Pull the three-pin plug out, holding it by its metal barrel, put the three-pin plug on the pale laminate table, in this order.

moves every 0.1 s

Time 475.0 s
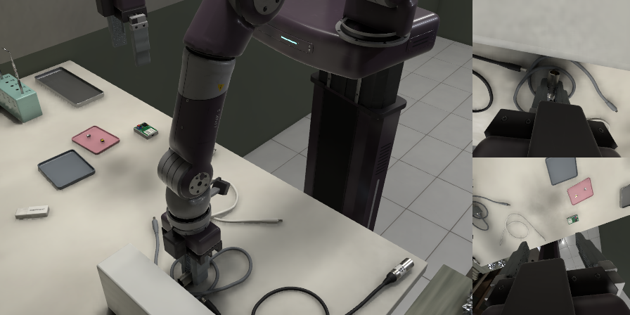C537 R452603475501600501443500582094e484495510 L484669391500600500428500569018e506549411

L501500501500500500518
hold
hold
hold
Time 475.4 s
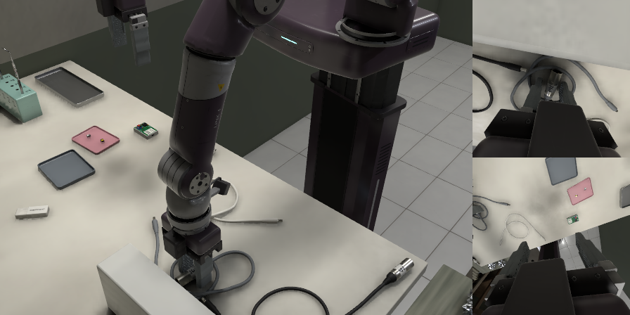C537 R452603475501600501443500582094e484495510 L484669391500600500428500569036e506549411

L501495501
L501487501
L500475501
L500464501
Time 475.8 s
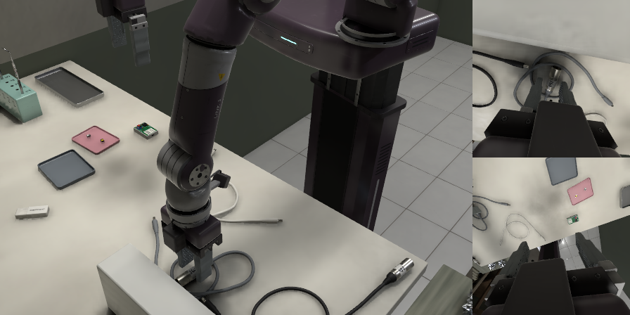C537 R451603475501600501443500582094e484495510 L484663391500600500428500569036e507543412

L500457501500500500540
L501454501500500499540
L501458501500500499540
L500466500501500500526
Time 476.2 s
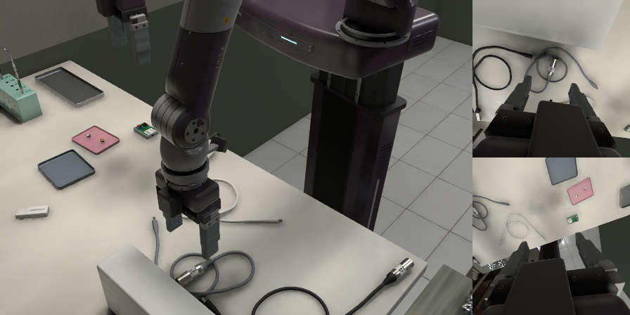C537 R452603475501600501443500582094e484495510 L484645392500600499428500569077e511527416

L500478500
hold
hold
hold
